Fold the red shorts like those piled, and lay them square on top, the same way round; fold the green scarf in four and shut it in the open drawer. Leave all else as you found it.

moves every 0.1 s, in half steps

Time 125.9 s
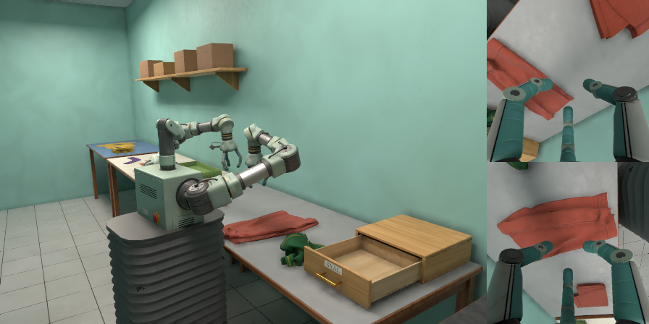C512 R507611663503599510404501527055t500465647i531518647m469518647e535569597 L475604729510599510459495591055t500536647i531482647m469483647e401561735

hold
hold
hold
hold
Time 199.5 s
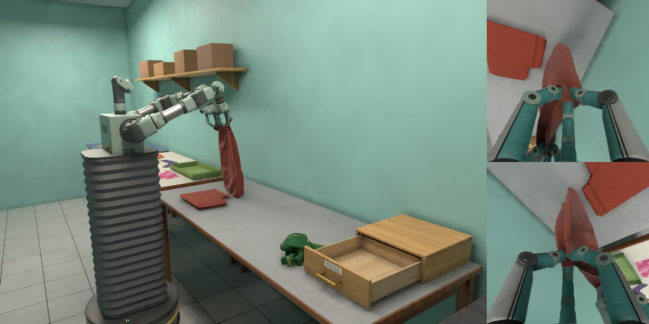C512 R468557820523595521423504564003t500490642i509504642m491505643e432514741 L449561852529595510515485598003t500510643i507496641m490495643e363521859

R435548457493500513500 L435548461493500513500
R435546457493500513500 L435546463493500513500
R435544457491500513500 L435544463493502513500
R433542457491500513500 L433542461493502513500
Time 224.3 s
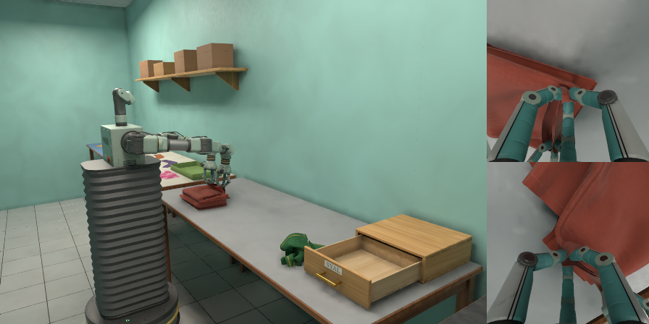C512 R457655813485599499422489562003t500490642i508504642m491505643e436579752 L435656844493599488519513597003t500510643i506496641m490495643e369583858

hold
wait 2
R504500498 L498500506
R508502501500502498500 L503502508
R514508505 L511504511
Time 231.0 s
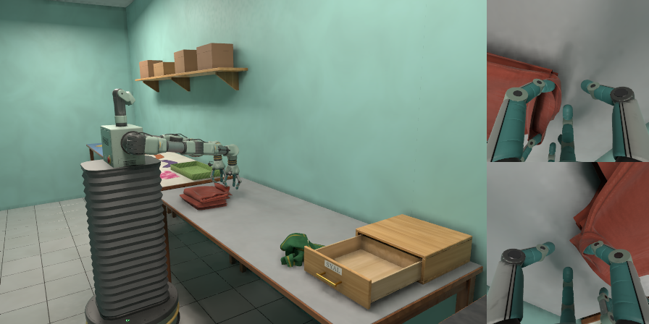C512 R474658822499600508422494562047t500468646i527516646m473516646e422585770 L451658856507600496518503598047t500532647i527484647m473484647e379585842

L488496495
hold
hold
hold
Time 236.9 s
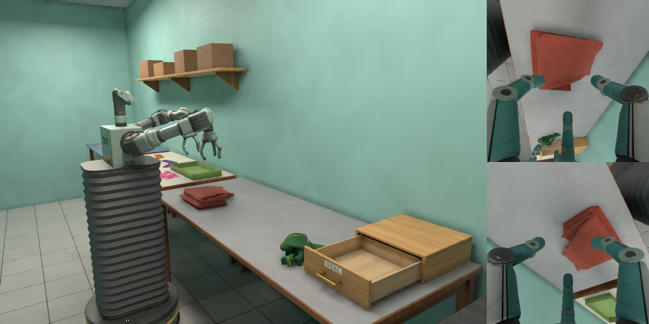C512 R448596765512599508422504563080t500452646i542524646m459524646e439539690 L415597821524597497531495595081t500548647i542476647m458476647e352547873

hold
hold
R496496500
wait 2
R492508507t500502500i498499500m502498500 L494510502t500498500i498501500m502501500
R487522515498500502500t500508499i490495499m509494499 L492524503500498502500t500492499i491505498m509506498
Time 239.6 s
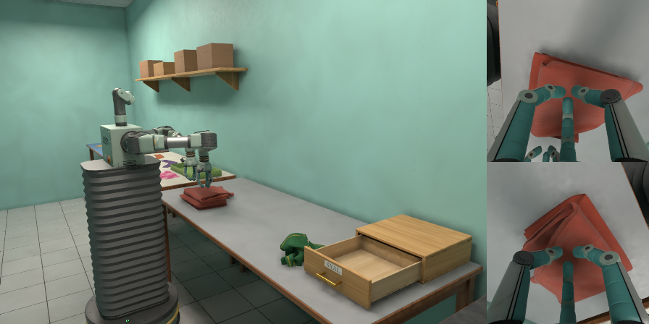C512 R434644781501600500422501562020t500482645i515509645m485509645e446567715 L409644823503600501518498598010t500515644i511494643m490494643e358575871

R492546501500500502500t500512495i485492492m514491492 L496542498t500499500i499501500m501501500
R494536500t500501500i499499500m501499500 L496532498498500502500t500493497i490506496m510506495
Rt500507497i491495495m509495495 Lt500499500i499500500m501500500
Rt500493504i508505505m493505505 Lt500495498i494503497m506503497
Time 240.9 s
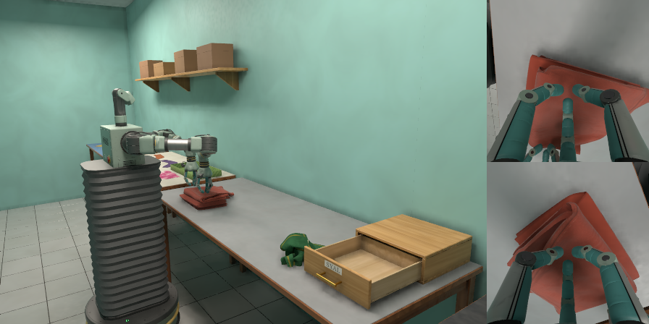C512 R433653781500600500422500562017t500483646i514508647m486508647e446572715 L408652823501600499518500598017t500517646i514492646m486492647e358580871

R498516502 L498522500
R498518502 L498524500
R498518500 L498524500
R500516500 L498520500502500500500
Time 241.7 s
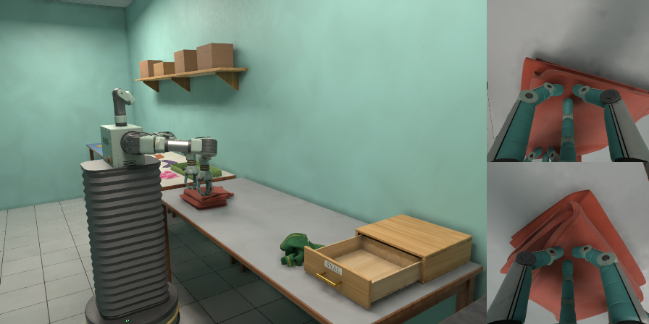C512 R434658782500600499422500562017t500483646i514508647m486508647e446575717 L408658823500600500518500598017t500517646i514492646m486492647e358584870

R490500495 L490500495
R487498493 L487498493
R485498491 L485498493
R485498491 L485498493
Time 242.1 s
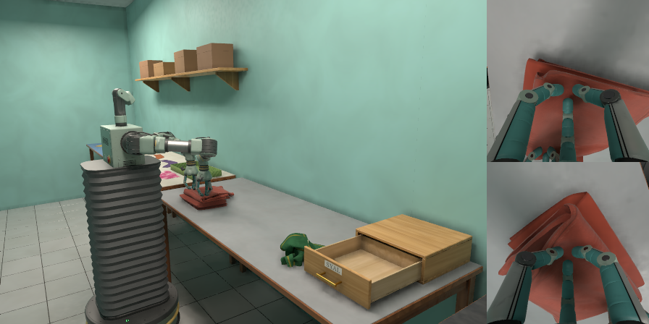C512 R432658781500600500422500562017t500483646i514508647m486508647e446576716 L407658822500600500518500598017t500517646i514492646m486492647e358584870

R487498493 L487498493
R490498495 Li501499501
L494498496
hold
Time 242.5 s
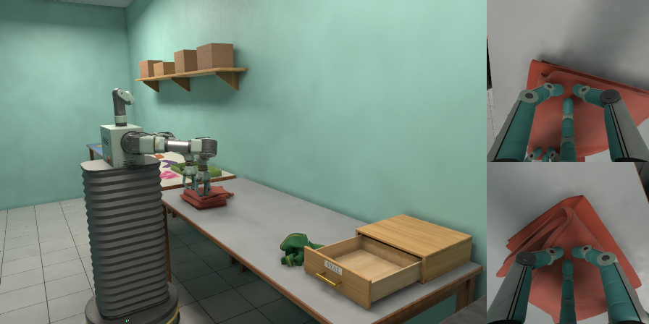C512 R431658780500600500422500562017t500483646i514508647m486508647e446576716 L406659822500600500518500598017t500517646i514492646m486492647e357584870

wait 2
R498500500 L498500498
R498502500 L498502498
R498506500 L498506498
R498506498 L498508500
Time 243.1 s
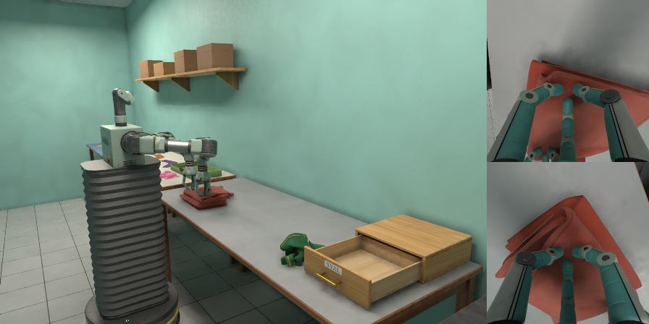C512 R431659780500600499422500562017t500483646i514508647m486508647e446576716 L406659821500600500518500598017t500517646i514492647m486492647e357584870

R498506498 L496506500i501499500
L496504498500500502500
R496500498 L494502496
R494500496 L492500497
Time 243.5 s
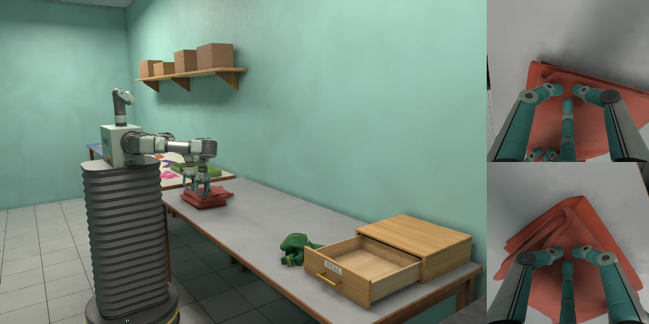C512 R431660780500600499422500562017t500483646i514508647m486508647e446577716 L405660821500600500518500598017t500517646i514492646m486492647e358585870

R490498495 L490500495
R487498493 L487498493
R485498493 L485500493t500500501
R483498491 L485498491
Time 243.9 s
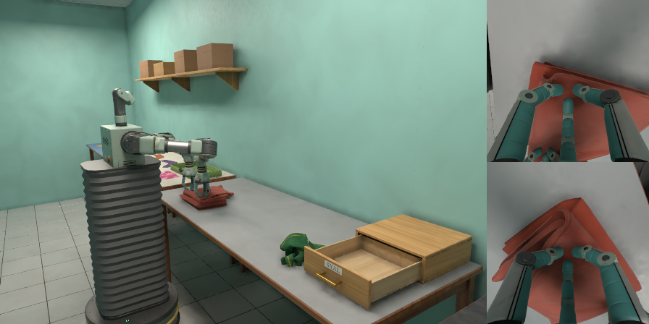C512 R430660779500600500422500562017t500483646i514508647m486508647e446577715 L404660821499600500518500598017t500517646i514492646m485492647e357585870

R485498493 L485500491i502498502
R487498493i501501500 L487498493t500499500m500499500
L490500495
hold
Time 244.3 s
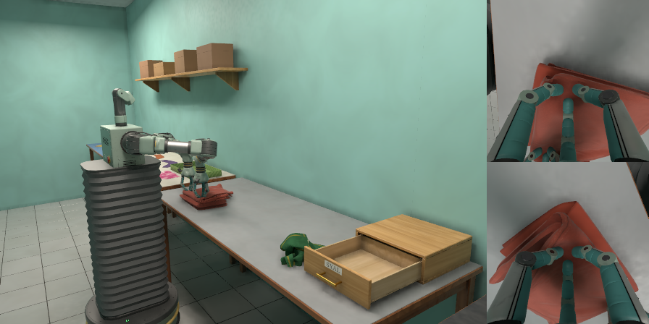C512 R428660778500600500422500562017t500483646i514508646m486508647e446577715 L403660820499600500518500598018t500517647i514492647m485492647e357586870

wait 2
Ri502501500 Li502499500
Lt500500499
Lm500499499
Ri501500501
Li502498501
hold
Lt500498499i498501499m502501499
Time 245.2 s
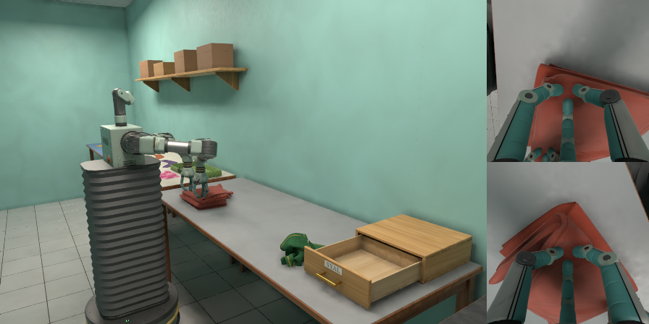C512 R428660778500600500422500562017t500483646i515509647m486508647e446577715 L402660819499600500518500598018t500517646i514491646m485491646e357586870

Lt500495498i493504497m506504497
R496498498 L496498498t500492496i489506494m510506495
R494498496 L494498496t500493497m510505496
R490498495 L492498497i495503498m505503498
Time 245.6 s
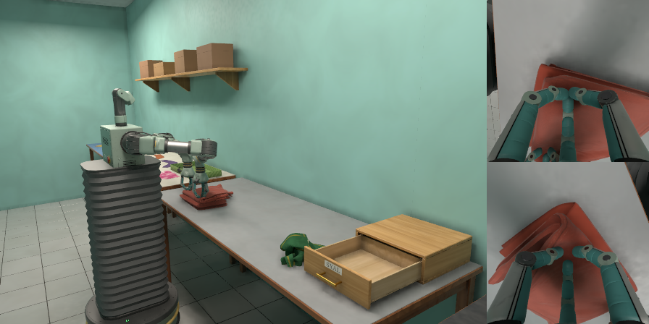C512 R427660778500600500422500562017t500483646i515508647m486508647e446577715 L402661819499600500518500598000t500510643i506497642m493496642e357586870

R487498493 L490498495500500498500t500500501i500500501m501500501
R485498491 L487498493t500502502i501499502m498499502
R485498491 L485498491i502498502m498498502
R485498491 L485498491i502498502m498498502
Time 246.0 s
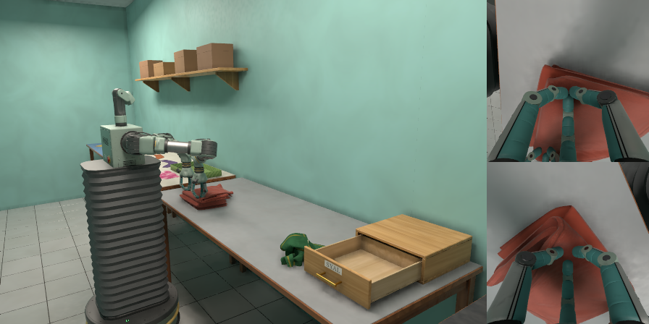C512 R426660777500600500422500562017t500483646i514508647m486508647e446578714 L400660818500600500518500598004t500511645i507496644m491496644e356586871

R485500491502502500500 L485500491t500501501i502499502
R485500491 L485500493i503499501m498498501
R485500491 L485500493498500500500t500501501i502499501
R487498493 L487500493
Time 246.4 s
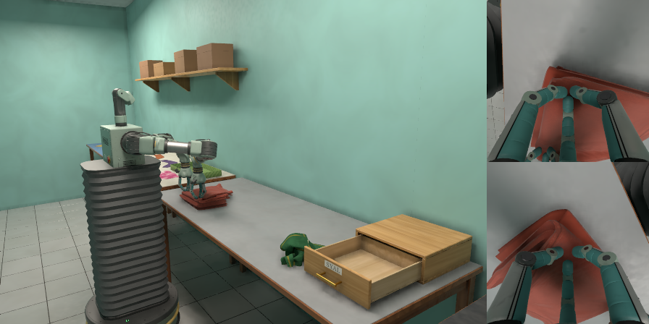C512 R424660776500600500422500563017t500483646i514508647m486508647e446578713 L399661817500600500518500598006t500512646i509495644m490495645e356587871

R490498495 L489500493i502499501m498499501
R492498497t500500501
L494498498i502499501
Lm499498501
hold
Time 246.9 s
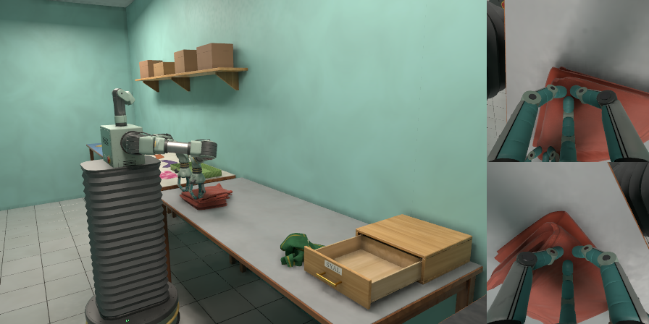C512 R423660775500600500422500563017t500483647i515508647m486508647e446578713 L398661817500600499518501598008t500513646i510495645m489495645e356587871

hold
Ri501501501
hold
Rt500499499i502501500m499501500 Li501499501
Ri502501500 L498498498t500502500i502498501m498498501
R498494498t500497499i503502500m498502500 L498496498t500504500i505497501m496497501
R498490498500498498500t500497500i503502500m498501500 L498490498502500500500t500507501i508496501m493495501
R498482498t500494500i505503500m496502500 L498484498t500505501i506497501m495496501
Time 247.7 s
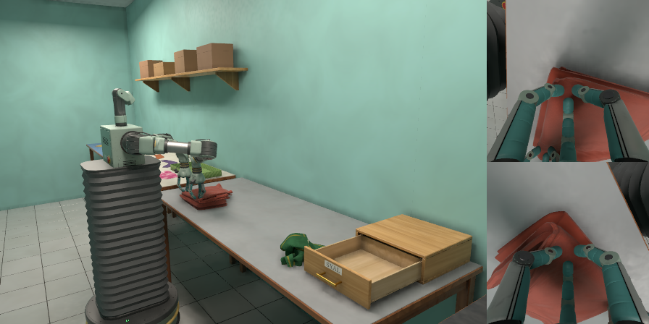C512 R423660775500600500422500563023t500481646i518510647m484509647e446578712 L398660817500600500518500598017t500517646i514492646m486492646e356587871

R498476500498498500500i502502500 L500476498t500508501i508495501m492494501
R498468500t500496500i503502500m496503500 L500468500t500505500i505497500
R500456502m497502500 L502456500t500505500i505497500m494496501
R502446502t500497501i504502500m496503500 L502444500t500503500m497498500
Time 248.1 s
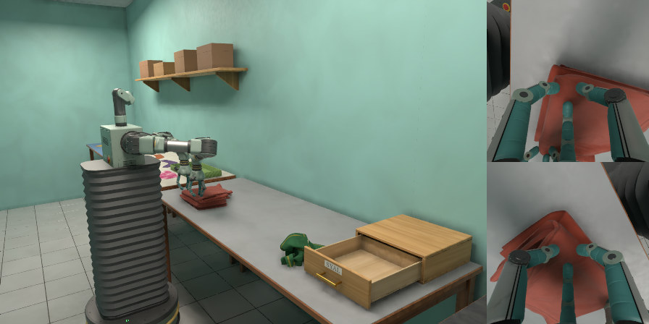C512 R423655775500600500422500562032t500476646i521512647m480512647e446576713 L398656817500600500518500598032t500524647i521488646m479487647e356584871

R506438500500500498500 L504434500t500504500i503498500m497499500
R508432499t500496500i503502500m496502500 L506430500500502500500t500504500i503498500m497499500
R510428497502500498500t500496500i503502500m496502500e501448490 L510426499t500504500i504498500m496498500e504468502
R514426495502500498500 L514424497500504500500t500504500e512448495
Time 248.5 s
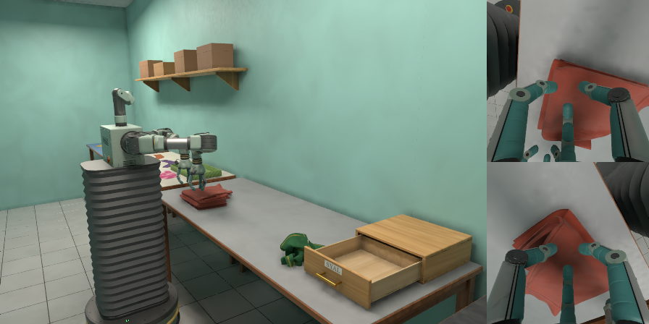C512 R425645775501600500422501562041t500471647i524514647m476514647e446569711 L399645817500600500519500598040t500528647i524486646m475486647e357578872

R519424492t500495500i504502500m496502500 L520422496500506500500t500505500i505498500m496498500e515442491
R525420488502500498500 L526420494500506500500m497498500
R533416485502500496500t500495500i505503500m495503500 L531416492500506500500t500505500i505497500m495497500
R539412481i503502500m497502500 L537412491500506500500m497498500
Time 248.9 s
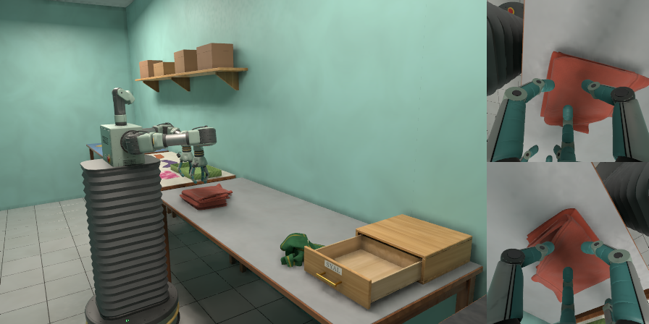C512 R429633774502600501422501562050t500466647i529517647m471517647e446560707 L404633816500600500522500598051t500534647i529484647m471483647e359569870

R544410479502500496500t500495500i505503500m495503500 L541408491500506500500t500505500i505497500m495497500
R548406476502500496500t500497500 L547404488500506500500i503498500m497498500
R554402474t500494500i505503500m495503500 L551402488500506500500t500505500i505497500m495497500
R558396471502500496500t500497500m497502500 L557398486500506500500i503498500m497498500
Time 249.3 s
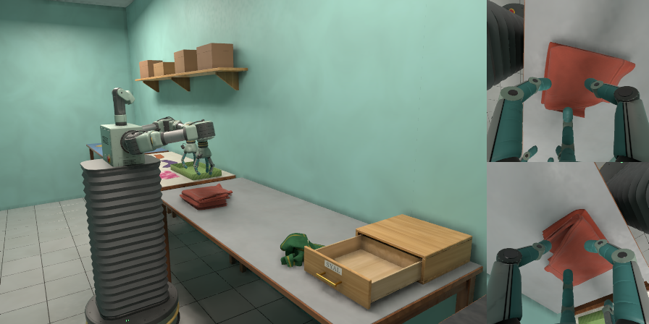C512 R437619770504600502422502562061t500461647i533519647m467519647e444552701 L411619814500600500525500597061t500539647i534481647m467481647e363559866

R564392469t500494500i505503500m495503500 L561394485t500506500i505497500m495497500
R566392467502500496500t500497500i503502500m497502500 L563394485500506498500t500503500i503498500m497498500
R560404469t500495500i504502500m496502500 L555404488t500504500i504497500m496498500
R548420474502500498500t500497500 L545422488500504498500
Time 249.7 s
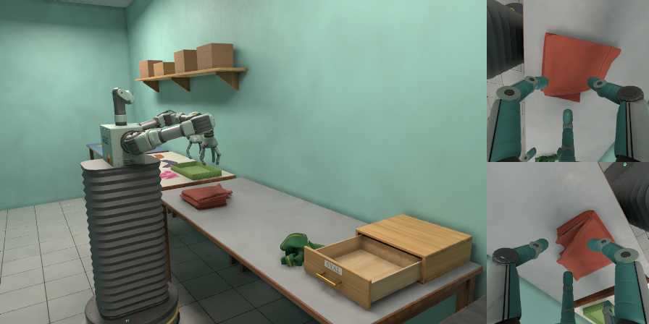C512 R447604765506600503422503562070t500456647i537522647m463522647e441543693 L421604812500600500528500596070t500543647i537478647m463478647e367548859

R531446484 L527448492i502499500m498499500
L514472497t500501500
hold
hold
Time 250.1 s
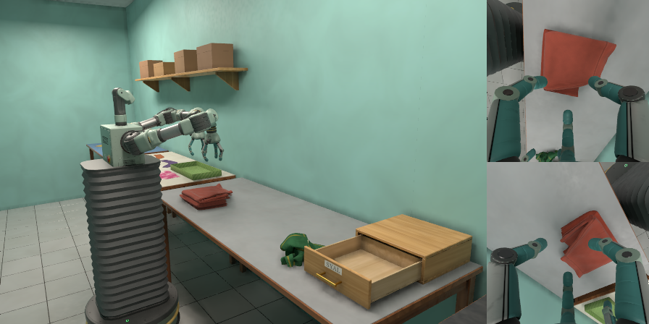C512 R451599763506600504422503562073t500455647i538522647m462522647e440540691 L424599811500600500528500596073t500545647i539478647m461478647e369543855

hold
hold
R496498500
B500498500
B500494500
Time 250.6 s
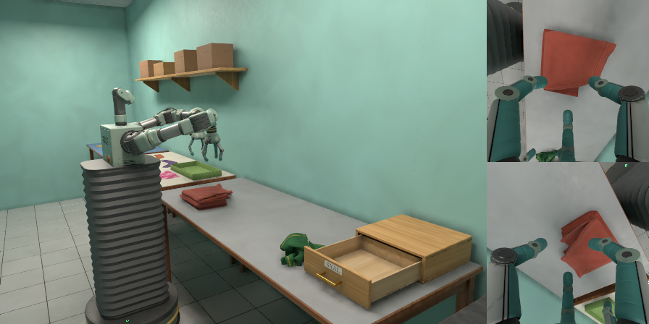C512 R451599763506600503422503562073t500455647i538522647m462522647e440540691 L424599811501600500528500596073t500545647i539478647m461478647e369543855

B500489500
B500484500
B500479500
B500475500
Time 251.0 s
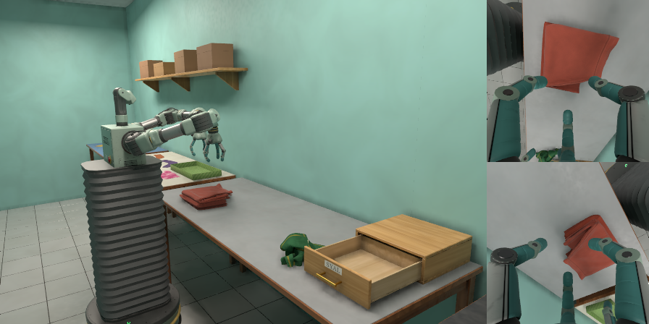C512 R454599757506600503422503562073t500455647i538522647m462522647e443540686 L428599805501600500528500596073t500545647i539478647m461478647e372543850

B500471500
B501467500
B501462500
B500459500
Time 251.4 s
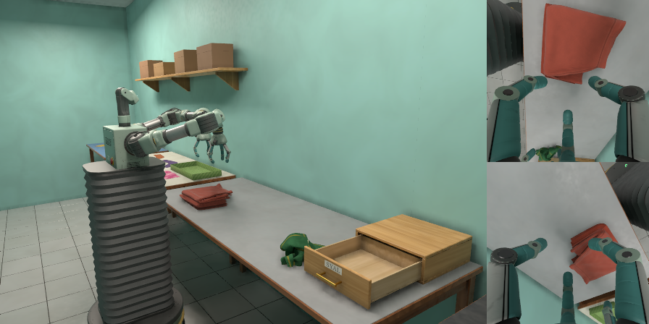C512 R462599745506600503422503562073t500455647i538522647m462522647e451540674 L436599793501600500528500596073t500545647i539478647m461478647e379543838

B500455500
B500452500
B501448500
B500445500
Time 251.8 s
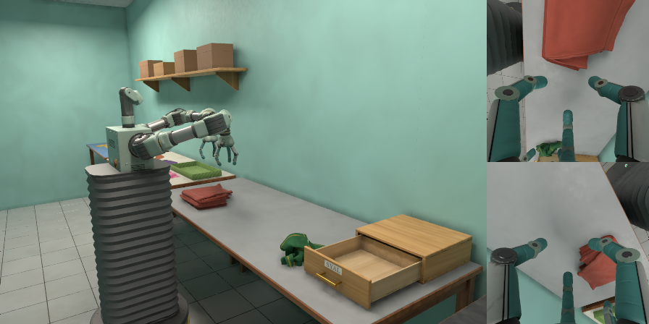C512 R473599727506600503422503562073t500455647i538522647m462522647e461540658 L446599775501600500528500596073t500545647i539478647m461478647e390543822

B500442500
B500440500
B501438500
B501436500
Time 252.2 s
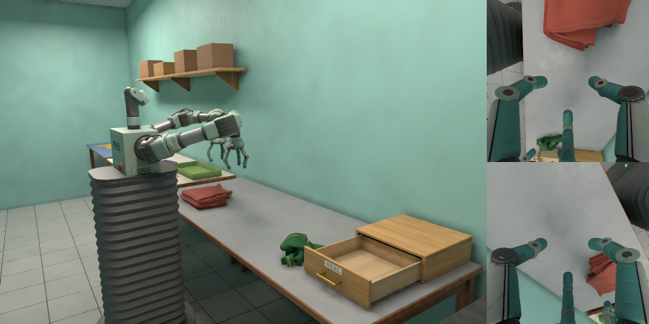C512 R487599706506600503422503562073t500455647i538522647m462522647e474540636 L460599754501600500528500596073t500545647i539478647m461478647e403543800

B501434500
B500432500
B500431500
B501431500
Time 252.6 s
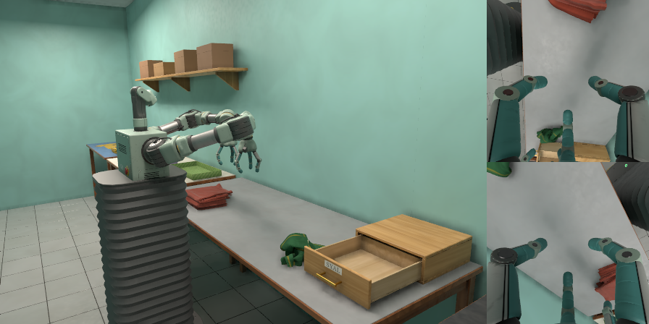C512 R502599682506600503422503562073t500455647i538522647m462522647e489540612 L475599729500600500528500596073t500545647i539478647m461478647e418543776

B501431500
B501431500
B500430500
B500431500
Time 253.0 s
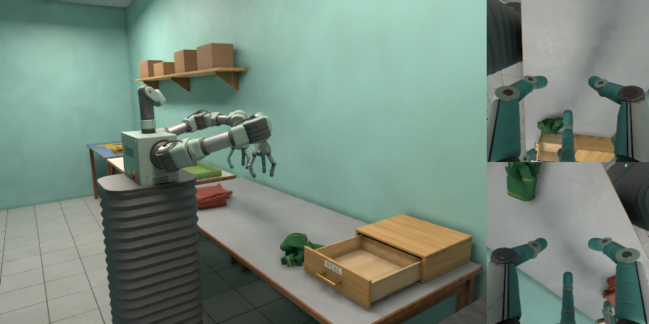C512 R517599657506600503422503562073t500455647i538522647m462522647e505540588 L491599705500600500528500596073t500545647i539478647m461478647e433543752

B500432500
B501433500
B501434500
B501436500
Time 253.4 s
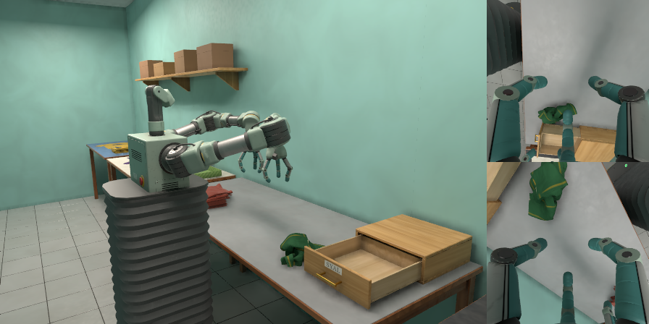C512 R530599636506600504422503562073t500455647i538522647m462522647e520540564 L504599684501600500528500596073t500545647i539478647m461478647e448543728

B500439500
B500441500
B500443500
B501446500
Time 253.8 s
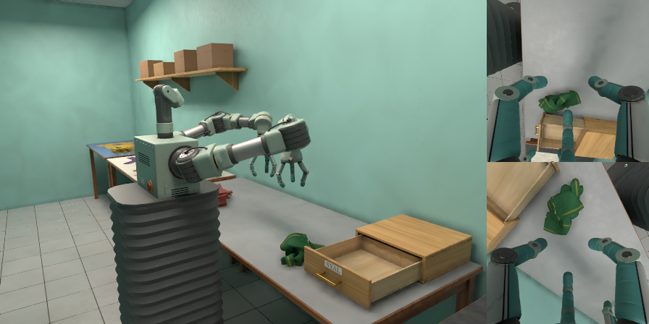C512 R545599612506600503422503562073t500455647i538522647m462522647e533540543 L519599660501600500528500596073t500545647i539478647m461478647e462543707

B500450500
B500453500
B500456500
B501460500
